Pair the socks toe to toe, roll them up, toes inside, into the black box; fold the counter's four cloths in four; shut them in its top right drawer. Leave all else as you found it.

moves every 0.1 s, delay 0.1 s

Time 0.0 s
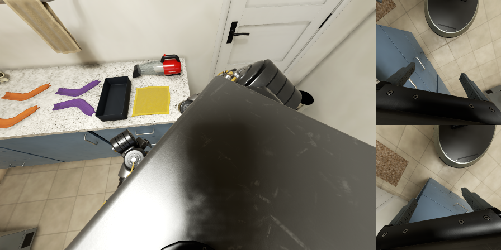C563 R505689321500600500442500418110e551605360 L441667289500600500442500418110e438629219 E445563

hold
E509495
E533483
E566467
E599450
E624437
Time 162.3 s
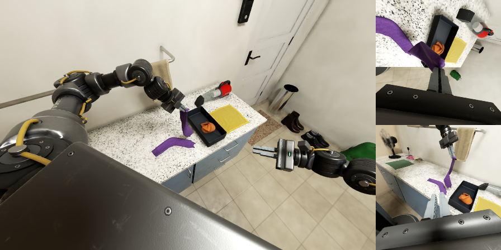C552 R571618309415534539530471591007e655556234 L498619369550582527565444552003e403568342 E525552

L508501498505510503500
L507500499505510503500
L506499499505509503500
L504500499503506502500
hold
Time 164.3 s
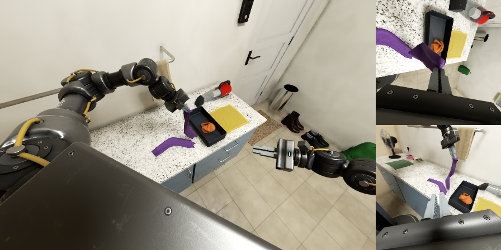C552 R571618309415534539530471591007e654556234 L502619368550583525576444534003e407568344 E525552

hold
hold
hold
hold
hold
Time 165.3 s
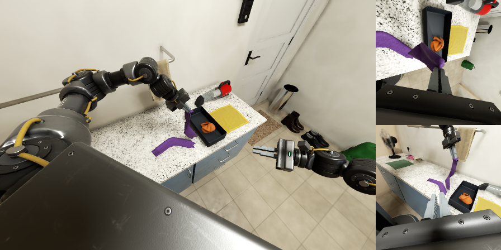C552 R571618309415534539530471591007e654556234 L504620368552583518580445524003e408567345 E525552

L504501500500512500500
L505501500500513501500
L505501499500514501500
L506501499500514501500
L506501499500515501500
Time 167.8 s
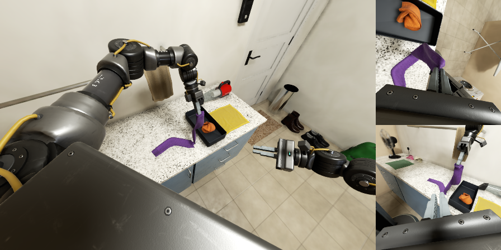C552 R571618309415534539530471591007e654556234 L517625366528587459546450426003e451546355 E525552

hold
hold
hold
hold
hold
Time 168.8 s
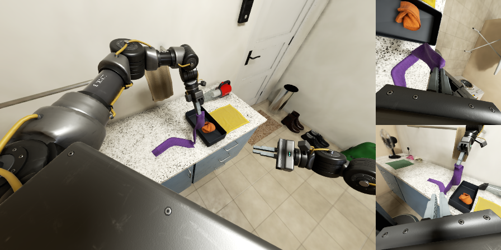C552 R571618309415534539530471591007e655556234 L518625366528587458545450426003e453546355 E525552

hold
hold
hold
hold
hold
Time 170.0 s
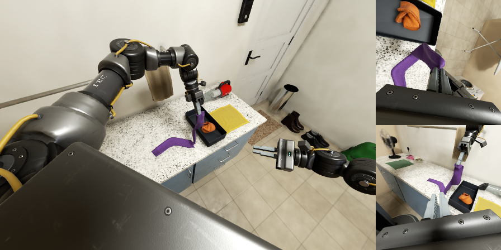C552 R571618309415534539530471591007e654556234 L518625366528587458545450426003e453546355 E525552

L505508501
L507509501
L506508501
L502508500
L496507499501499500500
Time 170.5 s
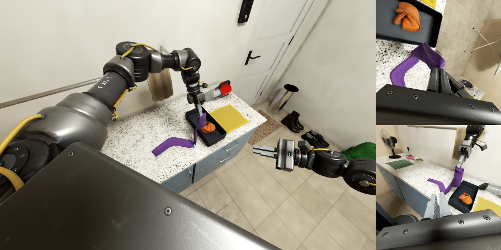C552 R571618309415534539530471591007e654556234 L520629366528587458545450426003e456549354 E525552

L491507498501498500500
L489507497500498499500
L488508497500497499500
L489508497501497499500
L489509497501496500500
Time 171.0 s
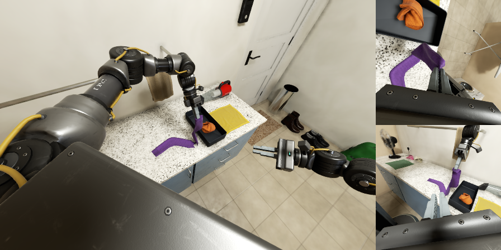C552 R571618309415534539530471591007e655556234 L515633365530587460548450427003e450552355 E525552

L489510496501494500500
L488511496502494500500
L487511496502494499500
L488511497502494499500
L487511497502493500500
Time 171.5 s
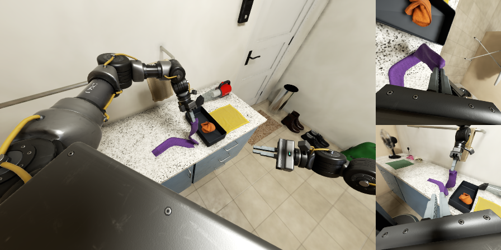C552 R571618309415534539530471591007e655556234 L509638363534588466555452431003e437556354 E525552

L488511497502493500500
L489511496502493500500
L489512496501493501500
L488511496501492501500
L489511497501492501500
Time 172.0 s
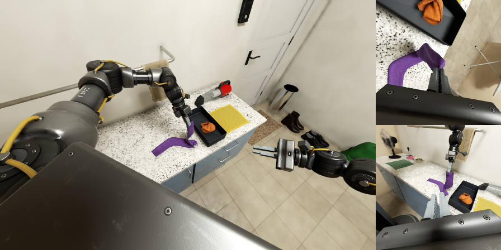C552 R571618309415534539530471591007e655556234 L503645361537589473564455438003e427561352 E525552

L490510497502492501500
L490510497501493502500
L490509497501493501500
L491509497501493501500
L491509497501494501500
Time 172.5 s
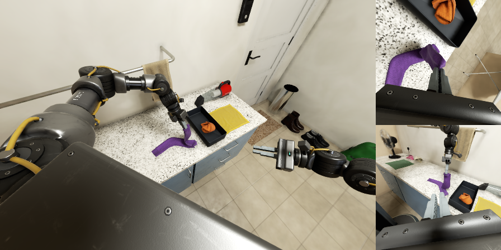C552 R571618309415534539530471591007e654556234 L498650360539590481573457446003e419565349 E525552

L492508498501494501500
L492508498501494501500
L493507497501495501500
L493506498501495501500
L496504499
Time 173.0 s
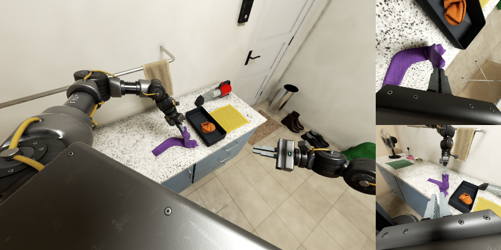C552 R571618309415534539530471591007e655556234 L494654358539591486579460453003e414568347 E525552

hold
hold
hold
hold
hold
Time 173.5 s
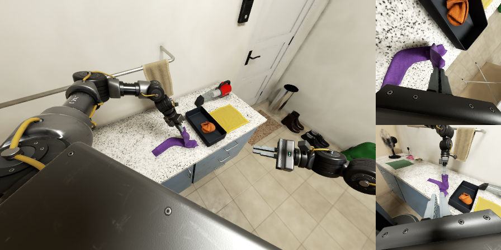C552 R571618309415534539530471591007e654556234 L493655358539591487580460455003e413568347 E525552

hold
hold
hold
L496502499500497501500
L492505498500493501500
L490506497500492501500
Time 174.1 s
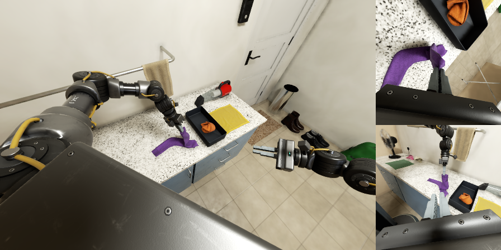C552 R571618309415534539530471591007e654556234 L492655358538592488581460456003e412568346 E525552

L490506497500492502500
L490506497500492502500
L490506498500492502500
L489506498500491501500
L489507497500491501500
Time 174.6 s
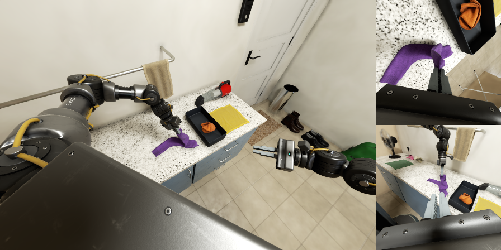C552 R571618309415534539530471591007e654556234 L487659357537593494588463470003e406570343 E525552

L488507496500490502500
L487507497500490502500
L487508497500490502500
L487509496500489502500
L486511496500489502500
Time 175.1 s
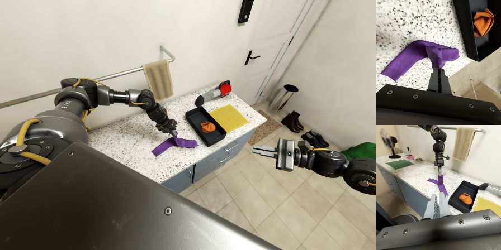C552 R571618309415534539530471591007e655556234 L481662355535594500593465485003e402572341 E525552

L485512495499489502500e493502495
L485513495499489502500
L485513495500489503500
L485513495500489503500
L486512495500489502500
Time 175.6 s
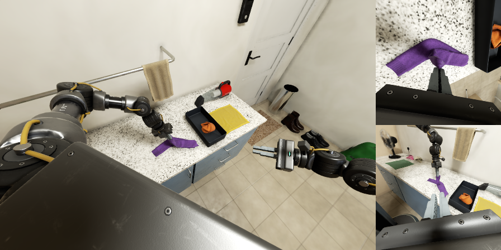C552 R571618309415534539530471591007e655556234 L473669353530595506595469504003e398574338 E525552

L485513495500489502500
L485513495499489502500
L486513495499491502500
L486513495499493501500
L487513495499494501500
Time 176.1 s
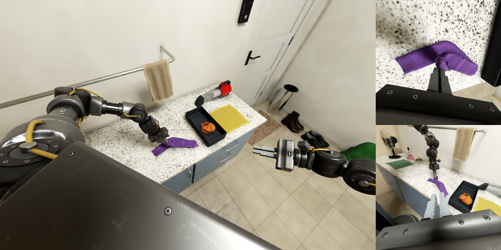C552 R571618309415534539530471591007e655556234 L466676350525596510594473523003e395577335 E525552

L488513495499494501500
L489512495499495501500
L489511496499495501500
L489511496499495501500
L489511496500496501500
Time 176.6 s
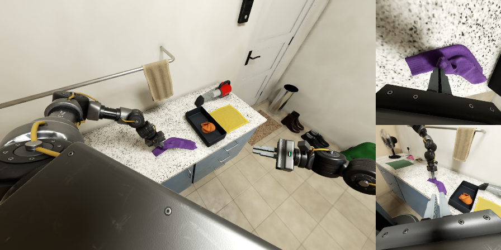C552 R571618309415534539530471591007e655556234 L459683347523597510591475533003e392580332 E525552

L490510496499497501500
L490509496499497501500
L491509495499498501500
L491509495499498501500
L491508496499498501500
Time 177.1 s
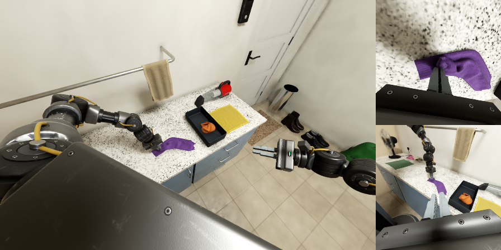C552 R571618309415534539530471591007e655556234 L454688345520597510590477538003e391582330 E525552

L492508497499499501500
L495505497
hold
hold
hold
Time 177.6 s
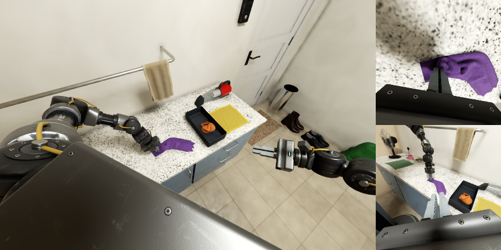C552 R571618309415534539530471591007e655556234 L451691344519598509589479540003e390582328 E525552

L502501502498499504500
L504502503497499507500
L506502504496500508500
L506501504497500507500
L503501503498500504500
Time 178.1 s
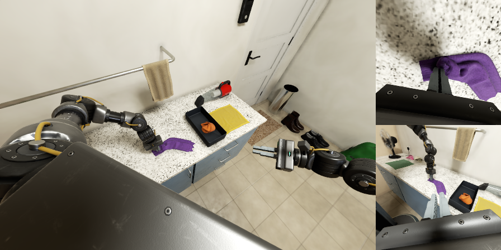C552 R571618309415534539530471591007e654556234 L453692345510599505590488541003e396584332 E525552

L500500501499500502500
hold
hold
hold
hold
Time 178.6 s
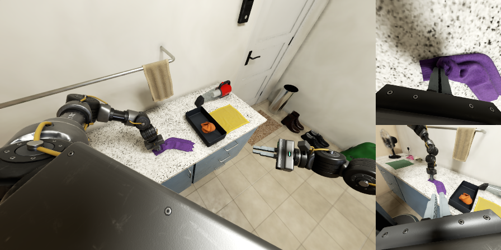C552 R571618309415534539530471591007e655556234 L453692346508600504591491541003e399584334 E525552

hold
L499498499500500501540
L498496498499500502540
L498495498499500502540
L499496498499500502540
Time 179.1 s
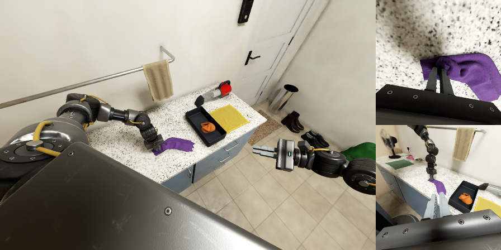C552 R571618309415534539530471591007e655556234 L452691345506600503591493541016e399584334 E525552

L500498499499500501537
hold
hold
L499499500
hold
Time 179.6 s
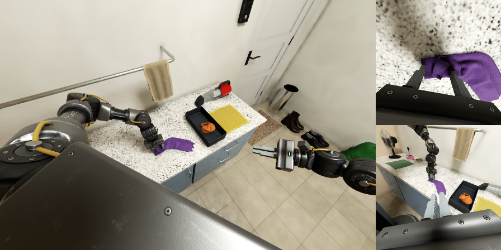C552 R571618309415534539530471591007e654556234 L452690345505600502591495541060e400584335 E525552

hold
hold
L500502499500500501500
L499503497e504499503
L498505497500500501500e504500502
L499505498
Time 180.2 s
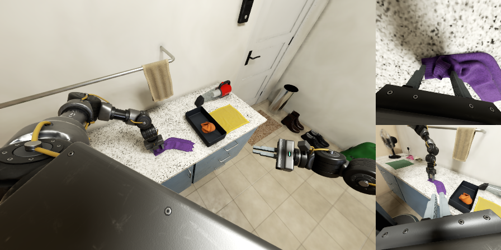C552 R571618309415534539530471591007e654556234 L452691344504600502591496541060e400583335 E525552

L500506499
L500506500
L500506500
L500505500
hold
